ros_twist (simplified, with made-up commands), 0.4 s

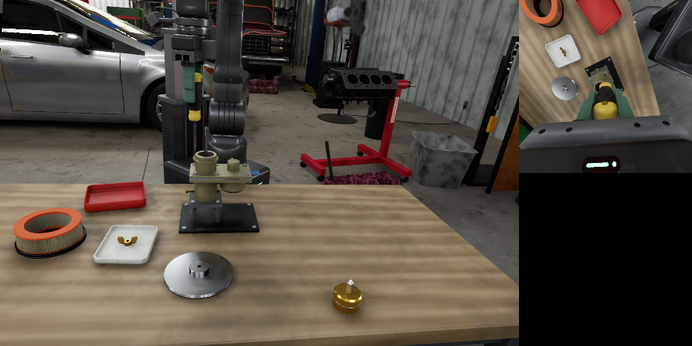R 276 -334 288, 0 0 -100, -45 89 0, 32. Base. Camera 863 -846 439, -56 73 -39, 77 63 7

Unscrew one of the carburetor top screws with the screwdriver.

twist: {linear: {x: -0.001, y: -0.002, z: -0.005}, angular: {x: -0.01, y: -0.01, z: 0.08}}
gripper: {position: 0.022}
cmd_vel: {linear: {x: 0.000, y: 0.000}, angular: {z: 0.000}}
